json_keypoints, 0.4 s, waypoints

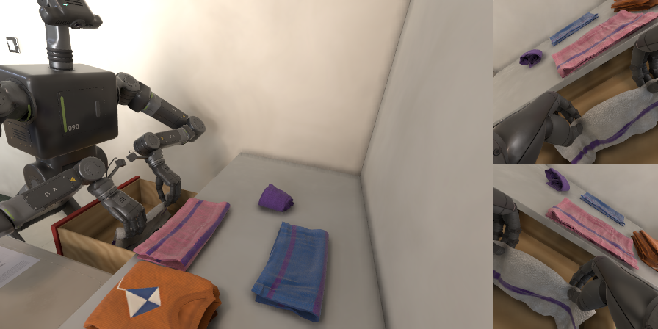R 334 -70 759, -3 16 -99, 100 9 -1, 5, tips 17 38 124, 21 59 125, 4 58 126, -13 52 122, -28 53 109. L 320 96 761, 0 -16 -99, -100 -8 1, 2, tips 16 -41 123, 20 -59 126, 4 -58 125, -13 -53 122, -28 -55 109. Base. Camera 875 -593 1304, -32 86 -40, 92 38 9
{"right": {"points": [337.9, -88.8, 877.5, 322.1, -70.8, 759.3, 346.8, -68.6, 758.9], "thumb": [16.8, 38.4, 123.8], "index": [21.3, 58.6, 125.5], "middle": [3.6, 57.8, 125.5], "ring": [-13.0, 52.0, 121.9], "little": [-28.1, 53.4, 108.9]}, "left": {"points": [320.4, 115.0, 879.4, 309.3, 95.2, 761.0, 331.6, 97.1, 760.7], "thumb": [15.8, -41.3, 122.6], "index": [20.2, -59.4, 125.6], "middle": [3.6, -57.9, 124.6], "ring": [-12.7, -52.8, 121.6], "little": [-27.8, -54.9, 109.1]}, "base": [0.0, 0.0, 0.000]}

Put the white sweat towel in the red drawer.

{"right": {"points": [353.4, -86.8, 862.1, 349.4, -67.5, 743.3, 369.3, -65.8, 744.7], "thumb": [15.9, 47.4, 120.7], "index": [20.9, 52.8, 123.6], "middle": [4.0, 53.5, 123.7], "ring": [-12.9, 51.5, 121.7], "little": [-28.0, 53.4, 108.9]}, "left": {"points": [335.7, 116.4, 863.4, 335.2, 97.7, 744.4, 355.0, 99.3, 745.7], "thumb": [17.2, -57.5, 115.4], "index": [19.8, -45.4, 120.5], "middle": [4.1, -53.6, 122.5], "ring": [-12.7, -52.5, 121.5], "little": [-27.9, -55.3, 109.1]}, "base": [-0.1, 0.0, 0.000]}
